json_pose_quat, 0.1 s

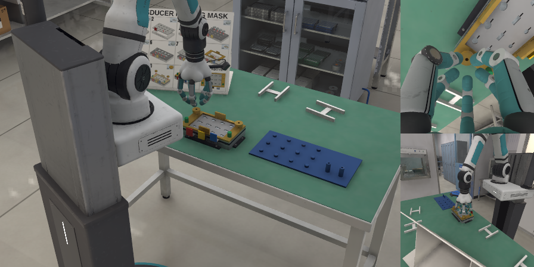R 410 154 90, 1 -1 -100, -100 -3 -1, 28, tips 0 -24 146, 20 -7 145, 12 17 145, -12 17 146, -20 -6 145. Base. Camera -474 -977 919, 52 65 -56, 78 -63 -1
{"arm": {"position": [0.410, 0.154, 0.090], "rotation": [0.002, 0.719, -0.695, 0.006], "gripper": 0.028, "thumb": [0.000, -0.024, 0.146], "index": [0.020, -0.007, 0.145], "middle": [0.012, 0.017, 0.145], "ring": [-0.012, 0.017, 0.146], "little": [-0.020, -0.006, 0.145]}, "base": [0.000, 0.000, 0.000]}

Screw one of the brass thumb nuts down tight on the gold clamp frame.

{"arm": {"position": [0.411, 0.154, 0.077], "rotation": [-0.001, 0.771, -0.637, 0.003], "thumb": [0.000, -0.023, 0.146], "index": [0.019, -0.007, 0.145], "middle": [0.012, 0.016, 0.145], "ring": [-0.012, 0.016, 0.146], "little": [-0.019, -0.007, 0.145]}}
